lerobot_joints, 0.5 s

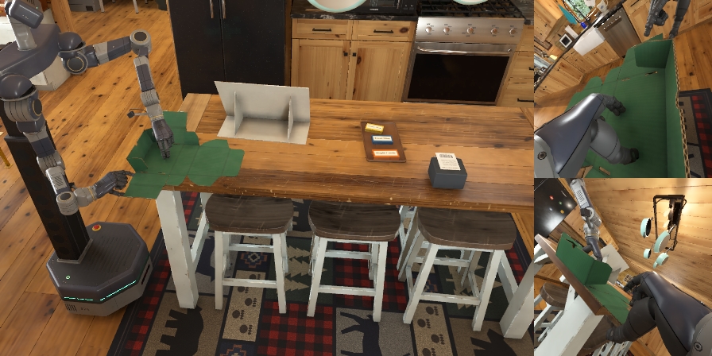R joints 84 -7 -32 92 85 -96 -94, 405 -222 25, 57 55 -62, 44 43 79, 53, tips 15 0 125, 15 93 125, 6 43 74, -10 40 66, -21 39 59. L joints 30 91 -120 94 75 -23 20, 477 31 17, 1 0 -100, -56 83 -1, 72, tips 15 -4 124, 24 -90 125, 6 -92 125, -10 -40 66, -22 -39 60. Torso joints 656. Base. Camera 1145 -1554 1170, -10 78 -62, 99 11 -2
{"right_j1.pos": 84.0, "right_j2.pos": -6.6, "right_j3.pos": -32.5, "right_j4.pos": 92.2, "right_j5.pos": 85.1, "right_j6.pos": -95.7, "right_j7.pos": -93.6, "right_grip.pos": 55, "right_thumb_x.pos": 15.2, "right_thumb_y.pos": 0.2, "right_thumb_z.pos": 124.6, "right_index_x.pos": 14.9, "right_index_y.pos": 92.9, "right_index_z.pos": 125.3, "right_middle_x.pos": 5.9, "right_middle_y.pos": 43.4, "right_middle_z.pos": 74.4, "right_ring_x.pos": -9.7, "right_ring_y.pos": 40.5, "right_ring_z.pos": 66.0, "right_little_x.pos": -20.9, "right_little_y.pos": 39.4, "right_little_z.pos": 59.5, "left_j1.pos": 30.1, "left_j2.pos": 91.3, "left_j3.pos": -120.1, "left_j4.pos": 94.5, "left_j5.pos": 74.9, "left_j6.pos": -23.4, "left_j7.pos": 19.5, "left_grip.pos": 75, "left_thumb_x.pos": 15.0, "left_thumb_y.pos": -3.7, "left_thumb_z.pos": 124.2, "left_index_x.pos": 23.5, "left_index_y.pos": -90.4, "left_index_z.pos": 125.2, "left_middle_x.pos": 6.5, "left_middle_y.pos": -91.5, "left_middle_z.pos": 125.2, "left_ring_x.pos": -9.7, "left_ring_y.pos": -40.4, "left_ring_z.pos": 66.0, "left_little_x.pos": -21.6, "left_little_y.pos": -39.2, "left_little_z.pos": 59.6, "t1.pos": 655.7, "forward.pos": 0.0, "left.pos": 0.0, "turn_left.pos": 0.0}

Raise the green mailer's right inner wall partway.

{"right_j1.pos": 77.2, "right_j2.pos": 2.5, "right_j3.pos": -38.8, "right_j4.pos": 96.8, "right_j5.pos": 86.3, "right_j6.pos": -90.2, "right_j7.pos": -81.2, "right_grip.pos": 55, "right_thumb_x.pos": 15.2, "right_thumb_y.pos": 0.1, "right_thumb_z.pos": 124.6, "right_index_x.pos": 15.1, "right_index_y.pos": 92.5, "right_index_z.pos": 125.3, "right_middle_x.pos": 6.0, "right_middle_y.pos": 43.4, "right_middle_z.pos": 73.9, "right_ring_x.pos": -9.7, "right_ring_y.pos": 40.5, "right_ring_z.pos": 65.8, "right_little_x.pos": -21.5, "right_little_y.pos": 39.5, "right_little_z.pos": 58.8, "left_j1.pos": 29.4, "left_j2.pos": 89.9, "left_j3.pos": -121.1, "left_j4.pos": 93.0, "left_j5.pos": 75.2, "left_j6.pos": -22.9, "left_j7.pos": 18.6, "left_grip.pos": 75, "left_thumb_x.pos": 17.0, "left_thumb_y.pos": -9.5, "left_thumb_z.pos": 125.2, "left_index_x.pos": 23.6, "left_index_y.pos": -90.2, "left_index_z.pos": 125.2, "left_middle_x.pos": 6.2, "left_middle_y.pos": -103.6, "left_middle_z.pos": 126.2, "left_ring_x.pos": -9.8, "left_ring_y.pos": -40.0, "left_ring_z.pos": 66.0, "left_little_x.pos": -21.4, "left_little_y.pos": -38.8, "left_little_z.pos": 59.6, "t1.pos": 654.8, "forward.pos": 0.0, "left.pos": -0.1, "turn_left.pos": 0.0}
